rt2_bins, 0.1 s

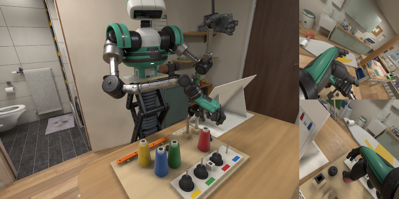R 521 -13 137, -3 17 -99, 90 42 5, 45, tips 15 17 125, 24 77 126, 6 77 126, -10 40 66, -22 39 59. L 468 25 531, 16 -94 -29, -98 -18 4, 96, tips 15 12 123, 21 -106 124, 4 -106 125, -13 -107 122, -28 -104 102. Base. Camera 842 -545 464, -78 51 -36, 56 83 -5

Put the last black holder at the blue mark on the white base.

0 124 132 120 123 127 139 136 128 128 128 128 128 128 128 128 128 128 128 128 128 128 128 128 128 128 128 128 128 0 128 128 128 128 128 128 128 128 128 128 128 128 128 128 128 128 128 128
